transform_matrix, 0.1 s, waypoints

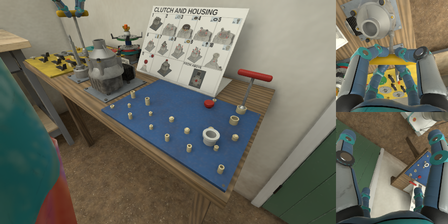R 383 -249 1301, 0 0 -100, 0 100 0, 126, tips 0 -73 123, 72 0 123, 0 72 123, -72 0 123. L 284 641 1058, -1 1 -100, -80 -60 0, 18, tips 0 15 122, 16 0 122, 0 -16 122, -16 0 122. Base. Head 47 37. Camera 135 63 1089, 54 58 -61, 73 -68 0
right matrix: -1.000 0.000 -0.001 0.383 0.000 1.000 0.000 -0.249 0.001 0.000 -1.000 1.301; gripper: 0.126; thumb: 0.000 -0.073 0.123; index: 0.072 0.000 0.123; middle: 0.000 0.072 0.123; ring: -0.072 0.000 0.123
left matrix: 0.597 -0.803 -0.005 0.284 -0.802 -0.597 0.014 0.641 -0.014 -0.004 -1.000 1.058; gripper: 0.018; thumb: 0.000 0.015 0.122; index: 0.016 0.000 0.122; middle: 0.000 -0.016 0.122; ring: -0.016 0.000 0.122
base: 0.000 0.000 0.000
head: 0.823 0.653

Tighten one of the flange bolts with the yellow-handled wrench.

left matrix: 0.708 -0.707 -0.005 0.284 -0.707 -0.708 0.009 0.641 -0.010 -0.003 -1.000 1.062; gripper: 0.004; thumb: 0.000 -0.002 0.112; index: -0.008 0.002 0.107; middle: 0.000 0.007 0.107; ring: 0.008 0.002 0.107
base: -0.001 0.000 0.000
head: 0.808 0.642
